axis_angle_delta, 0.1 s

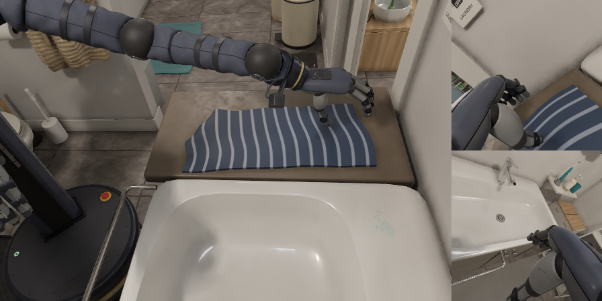R 553 100 1092, 0 0 -100, 100 0 0, 96, tips 15 -12 123, 21 106 124, 4 106 125, -13 107 122, -28 104 102. L 669 693 892, 29 29 -91, -65 -64 -41, 66, tips 15 -6 124, 21 -87 125, 4 -86 126, -13 -87 121, -28 -87 109. Camera 980 195 1434, -58 34 -74, 61 78 -12

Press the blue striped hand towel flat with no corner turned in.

right position: 0.0 0.0 0.0
left position: 0.0 0.0 1.8; rotation: 0.64 0.29 0.71 0.1; gripper: 6.4; thumb: 0.0 -0.1 0.0; index: 0.0 0.1 0.0; middle: 0.0 0.0 0.0; ring: 0.0 0.0 0.0; little: 0.0 -0.1 0.0
